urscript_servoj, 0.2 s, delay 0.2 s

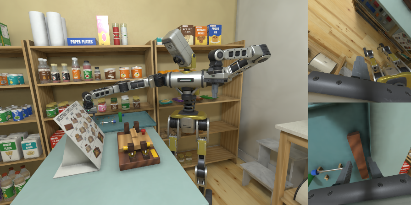R joints 61 72 -64 43 71 -87 110, 340 -700 69, -20 -16 -97, 64 -77 0, 42. L joints 135 48 -118 112 -60 87 28, 380 200 288, 0 0 -100, -48 -88 0, 0. Torso joints 462. Base. Camera 1285 192 439, -92 -35 -20, -34 94 -4
servoj([1.0586, 1.2625, -1.1140, 0.7441, 1.2476, -1.5262, 1.9246]) # right
rq_move(158) # right
servoj([2.3631, 0.8356, -2.0508, 1.9630, -1.0536, 1.5196, 0.4871]) # left
rq_move(255) # left
set_torso([0.462])
set_base([0.000, 0.000, 0.0000])

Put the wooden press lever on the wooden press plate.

servoj([1.0460, 1.2595, -1.1134, 0.7441, 1.2527, -1.5131, 1.9296]) # right
set_base([0.000, 0.000, 0.0002])
